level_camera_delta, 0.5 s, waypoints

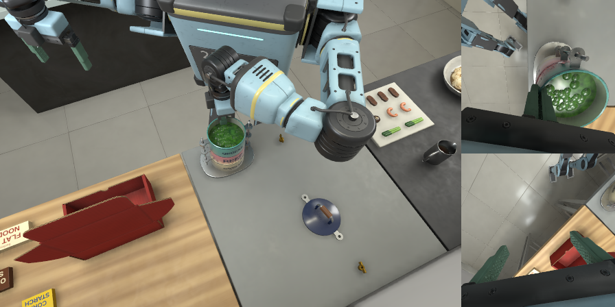R -414 478 525, 0 100 0, 97 0 -24, 110. L -26 668 481, -1 100 -2, 20 -1 -98, 3. Base. Camera 817, -1 88 48, 100 1 0

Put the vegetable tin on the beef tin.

R500500500500500500500 L500499500499500500517 B500500500
